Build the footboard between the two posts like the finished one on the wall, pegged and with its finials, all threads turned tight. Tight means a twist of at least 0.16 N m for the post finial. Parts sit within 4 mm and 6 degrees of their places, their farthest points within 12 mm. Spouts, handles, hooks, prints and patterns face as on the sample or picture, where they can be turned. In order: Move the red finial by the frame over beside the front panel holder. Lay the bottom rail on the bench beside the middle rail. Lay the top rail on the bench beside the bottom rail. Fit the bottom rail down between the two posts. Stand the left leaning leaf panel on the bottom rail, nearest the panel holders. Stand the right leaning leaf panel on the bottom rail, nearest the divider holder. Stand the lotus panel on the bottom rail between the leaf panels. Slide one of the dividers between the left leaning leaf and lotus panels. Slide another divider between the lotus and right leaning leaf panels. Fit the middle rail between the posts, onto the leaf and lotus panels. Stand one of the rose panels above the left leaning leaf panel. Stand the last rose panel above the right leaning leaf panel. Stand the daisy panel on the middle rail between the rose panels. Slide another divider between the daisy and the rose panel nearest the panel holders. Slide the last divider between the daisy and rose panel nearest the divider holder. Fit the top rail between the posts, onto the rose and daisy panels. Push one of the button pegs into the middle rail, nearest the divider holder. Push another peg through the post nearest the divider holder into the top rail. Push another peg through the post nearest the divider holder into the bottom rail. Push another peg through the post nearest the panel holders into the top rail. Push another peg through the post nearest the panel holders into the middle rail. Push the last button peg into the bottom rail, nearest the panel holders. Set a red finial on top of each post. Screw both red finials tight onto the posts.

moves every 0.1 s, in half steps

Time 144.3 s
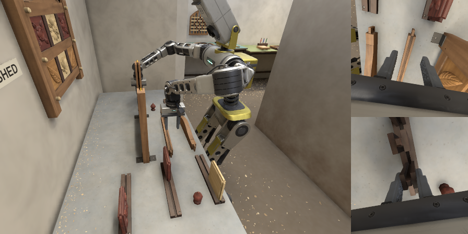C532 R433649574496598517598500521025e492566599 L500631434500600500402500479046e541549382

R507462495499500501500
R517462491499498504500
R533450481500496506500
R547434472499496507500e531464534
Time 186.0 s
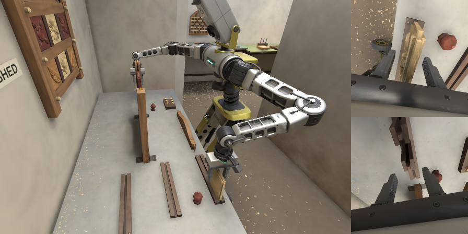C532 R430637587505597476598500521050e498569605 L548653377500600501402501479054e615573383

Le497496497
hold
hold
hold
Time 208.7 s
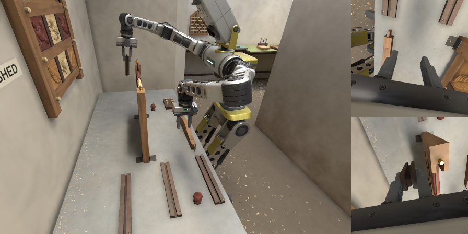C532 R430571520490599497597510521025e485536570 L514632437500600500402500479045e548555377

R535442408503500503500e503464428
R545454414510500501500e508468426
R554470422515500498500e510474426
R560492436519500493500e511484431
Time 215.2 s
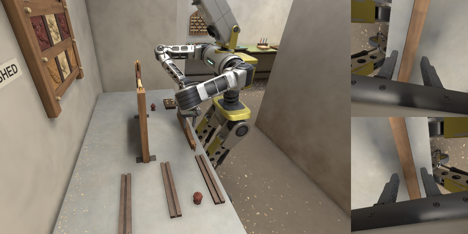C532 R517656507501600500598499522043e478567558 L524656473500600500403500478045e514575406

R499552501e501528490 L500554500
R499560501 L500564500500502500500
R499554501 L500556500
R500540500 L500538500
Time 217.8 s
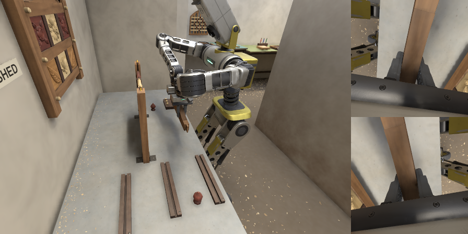C532 R502632504500600500598500522026e480551566 L510632469500600500402500478026e516560401

R443400489 L443398489e518438489
R443400489 L443398489e518444492
R444400487 L443398489e517450493
R444400487500502500500 L441400487e514456499
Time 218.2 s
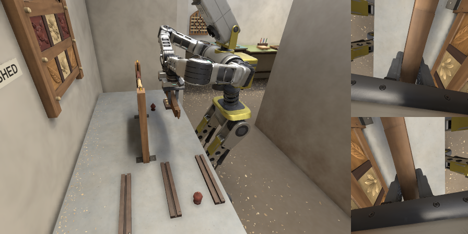C532 R490610501501600500598499522026e484540571 L498610467501600499402501479026e520547399

R444400487 L441400487e510460504
R444400487 L443400489e507464507
R444400487499500501500 L443398489e504462514
R443400489 L443398489e501464520
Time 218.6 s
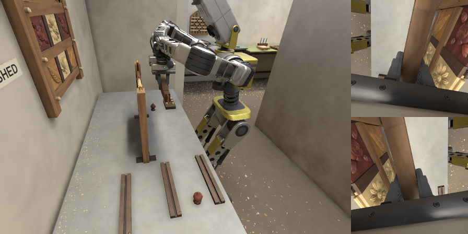C532 R478588499500600500598500521026e487532570 L486589464501600499402501479026e521539401

R441400487 L443400489e500464524
R441402487 L441402487e496466529
R440408486 L440406486501500501500e492468536
R433430485 L433428485e486480539
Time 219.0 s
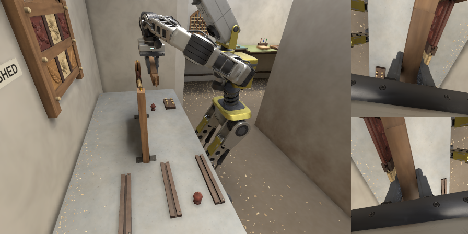C532 R465568496500600501598500522026e489526564 L473568461501600499402501479026e520531409

R427456485 L428456484e481490542
R430484485 L431484484e481500536
R441504487 L441504487
R463520493 L464518492
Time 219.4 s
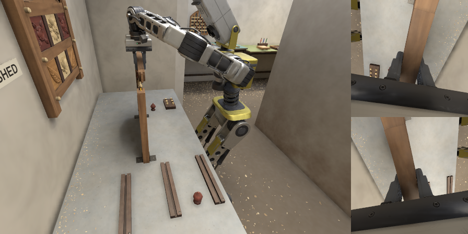C532 R452565493500600501598500522026e488527554 L460565459501600499402501479026e515531417

R483526495 L483526495
R496518499 L494518497
hold
hold
R500500500
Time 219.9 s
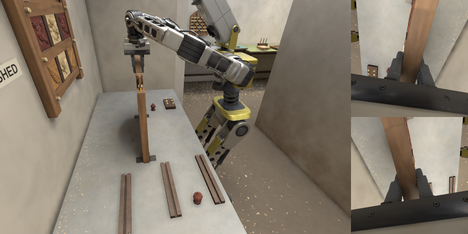C532 R451568493500600500598500521026e487529553 L459569458500600499402500479026e514533417

R500502500 L500502500
R500510500 L500508500
R500518500 L500518500501498501500
R500524500 L500524500
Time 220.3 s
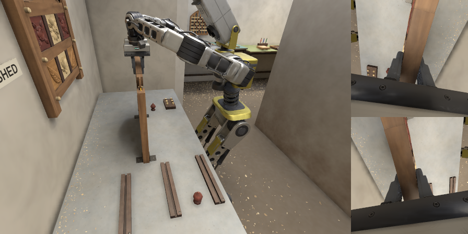C532 R451571493500600500598500522026e486530554 L458571458500600499402500479026e514534417

R500528500 L501526501
R500536500 L501536501
R500546500500500500500 L501544501
R499544499 L499546499e502514486
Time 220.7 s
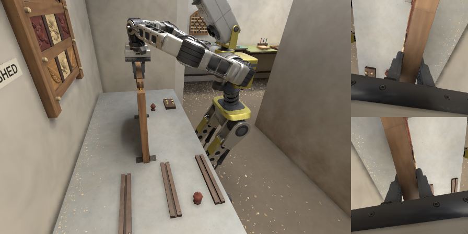C532 R451578493499600499598501522026e484533556 L459577459499600499402499479026e514537415

R500534497 L500538497e504510487
R500526497 L501528499
R500524497e499504501 L500526497
R500522497e500502500 L500526497
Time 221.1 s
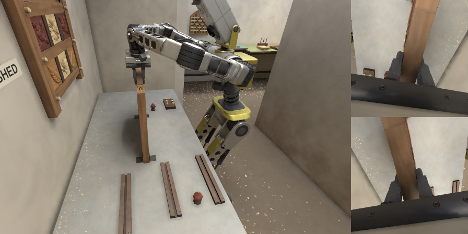C532 R451583493500600500598500522026e484535557 L459583459500600499402499478026e514539413

R500520497 L500522497
R500516497 L500518497500500500500
hold
hold
R499508499 L500508497
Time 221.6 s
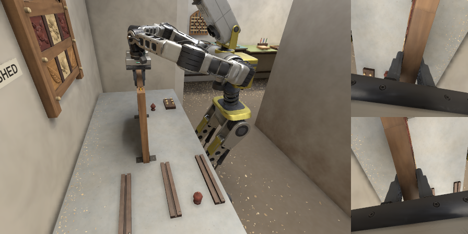C532 R451585493499600501598501521026e484535556 L459585459499600501402499479026e514540412

R499504499499500499520 L500504497499500499520
R500502497
hold
R500502497
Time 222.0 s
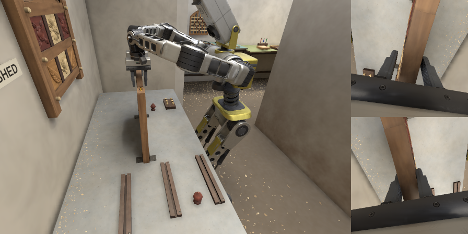C532 R451585493499600501598501522026e484535556 L459585458500600500402500478046e514540412

hold
hold
R500496500 L500496500
R500482500 L500482500
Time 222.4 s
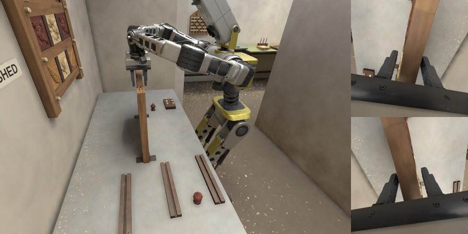C532 R451584493499600501598500521046e484535557 L459585458499600500402500479046e514540412

R500466500 L500466500
R500454500 L501446501
R501448501 L503432500500498500500
R500458508 L514434496497494500500
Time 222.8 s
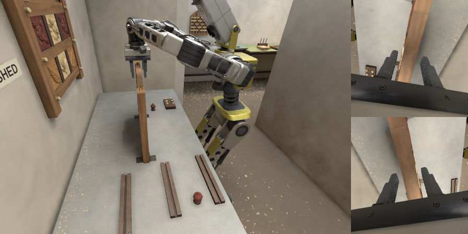C532 R451576493499600500598500521046e485532555 L459574458500600500402500478046e514536414

R502472521 L529446491497490500500
R506474544e511482542 L552470485497484500500e532476467
R514470562499500501500 L570496479496476502500e541482448
R526472572 L580526480497468500500e544498440
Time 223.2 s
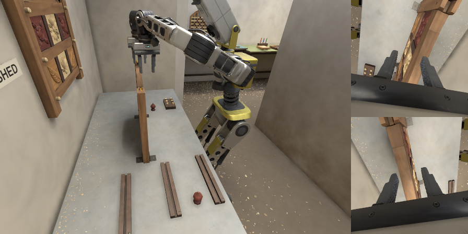C532 R453569503499600500598502521046e487529563 L471568455498600497407497464046e520530409

R535480572 L580550483500460500500
R530490557501500499500 L574574486500454500500
R523494537 L567588488501452499500
R514498518 L562596491504452498500
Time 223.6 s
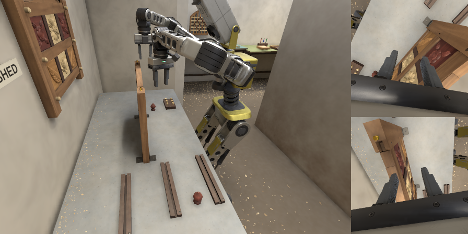C532 R459566514499600500598501521046e491528576 L487584452499600497424498435046e528535396

L556596491504452498500e526530462
L551590495503454500500e521526471
L541580497503460500500e514524478
L528560499503472500500
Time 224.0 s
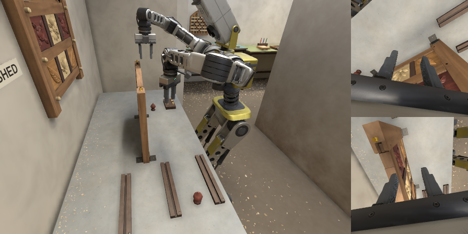C532 R459566514499600500598501521046e491528577 L497603451499600499448499415046e533541389

L518540498501482499500
L508520500501490499500
L503506500
hold
hold
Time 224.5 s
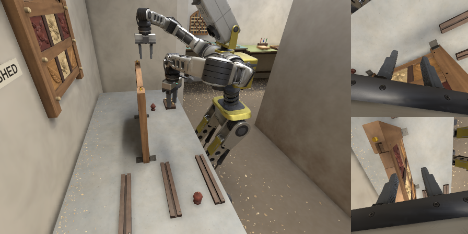C532 R459566514499600500598501521046e491528577 L498607451500600500453500412046e534543388

hold
B498500497
B496500490
B495500482
B493500475
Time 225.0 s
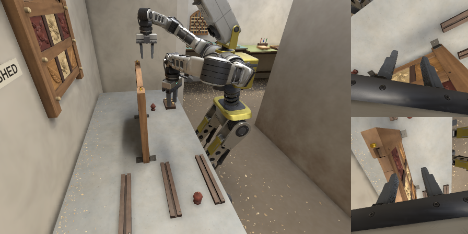C532 R461566516499600500598501520046e494528579 L498606452500600500451500413046e532543390

R499500501 L499500501 B490500468
B488500461
B486501454
B484501448
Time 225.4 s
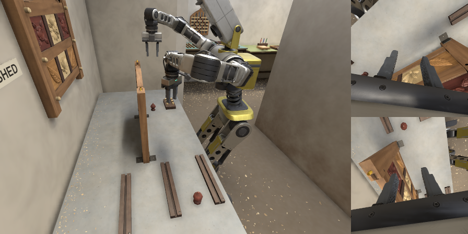C532 R468566531499600500600501508046e508528589 L498606463500600500441500419046e524543396

R501500501 B483501442
L501500501 B481501437
B480501432
R500500500 B479502428
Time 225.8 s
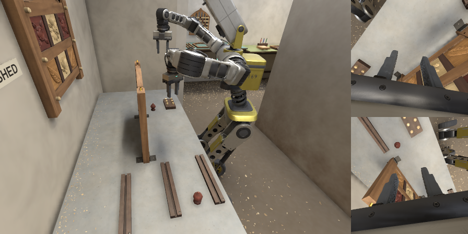C532 R483566552499600500599501489046e533528602 L500607480500600500427500431046e513543409

B477502424
L500500500 B476502421
B476501419
B475502417
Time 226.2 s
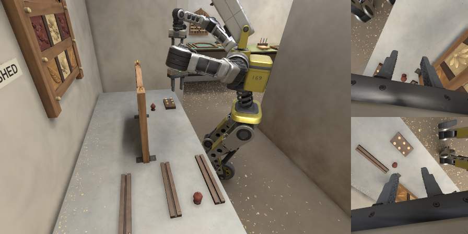C532 R507566574499600500594501466046e568528610 L506606499500600500413500450046e503543427

R500500500 B475502416
B475502415
B475502415
B475502416
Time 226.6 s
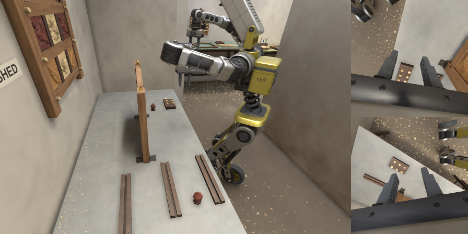C532 R538566590499600501582501443046e606528610 L518607518500600500403500474046e497543449

B475502418
B476502420
B477502422
B478501425
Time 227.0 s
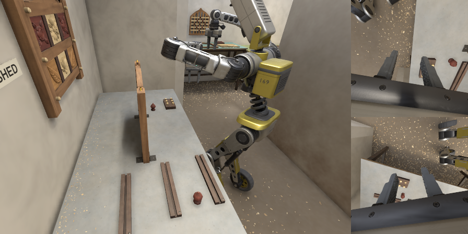C532 R570566597499600501566501425046e641528600 L534606532500600500400500498046e496543471

B479501429
B480501434
B481501439
B483501445
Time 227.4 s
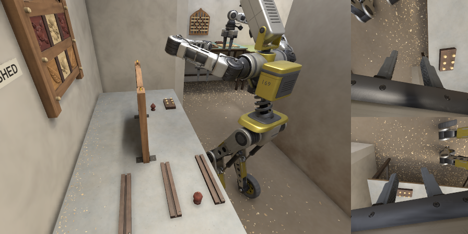C532 R598566597500600501550501413046e668528586 L549606541500600500402500518046e500543489

B485501451
R497500500 B487501457
B489500463
B492500470
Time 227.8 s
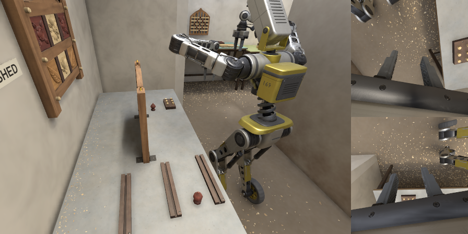C532 R616566594500600501538501408046e683528574 L560606545500600500405500531046e505543499

B494500478
L497500500 B496500485
R497500500 B497500492
L499500499 B497500502
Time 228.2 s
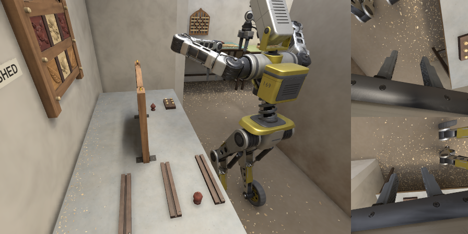C532 R622566593500600501534501406046e689528569 L564606546500600500406500535046e507543503

B494500516
R499500499 B488500532
R497500497500498500500 B482499546
B476499558
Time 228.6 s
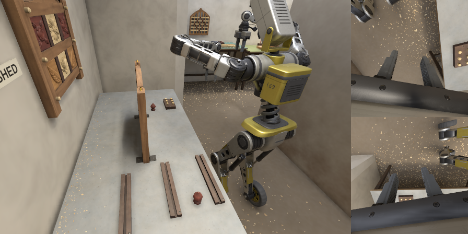C532 R616566589500600501540501408046e682528570 L561607539500600500404500529046e506543489

L500500497 B473498566
B472498570
B472498571
R500500500 B473499568
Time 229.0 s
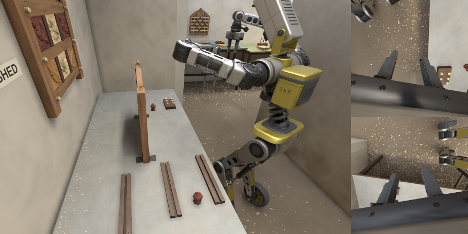C532 R596566572500600501560501420046e666528569 L554607511500600500400500507046e511543453

B475499562
B480499551
B485499538
L500500503 B491499523
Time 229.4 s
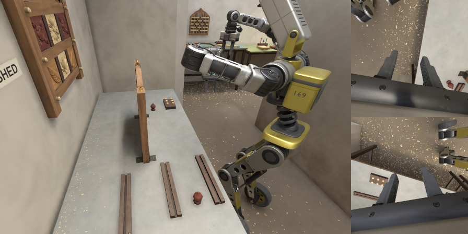C532 R585566558500600501572501430046e655528565 L553606490500600500400500492046e520543427

R502502504 B498500508
L500500503 B509500499
B523500494
R497502503 B537500493
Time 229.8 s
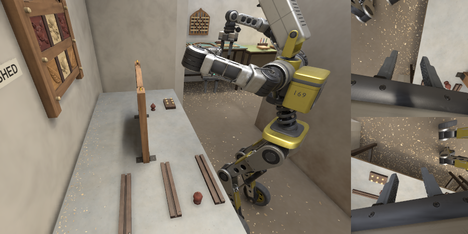C532 R582566559499600501572501431046e652528568 L551606492500600500400500491046e518543428

B548500491
B556499489
B561499488
B562499488
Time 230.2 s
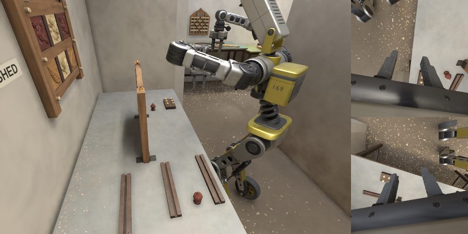C532 R569566578499600501570501429046e639528584 L536606511500600500400500494046e501543449

B559500489
B553500490
B544500491
B533499493
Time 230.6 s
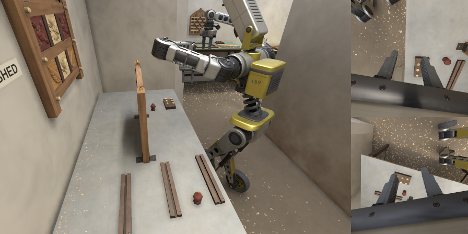C532 R556567597500600501568501426046e627528600 L521607531500600500400500497046e484543470

B519500496
hold
hold
L501498499
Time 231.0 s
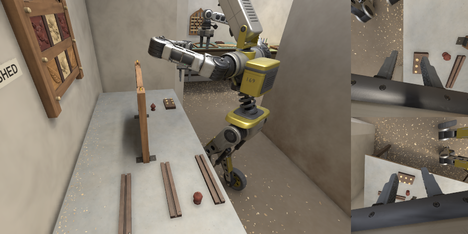C532 R554566600500600501567501426046e624528604 L518606535500600500400500498046e481543474

hold
hold
hold
L488510505499492499516
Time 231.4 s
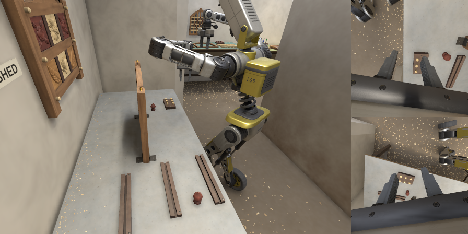C532 R554566600500600501567501426046e624528604 L518606535500600500400500498046e481543474

L472522513497480500500
L453540519496466499500
L439552526496454499500
L425564529497444500500
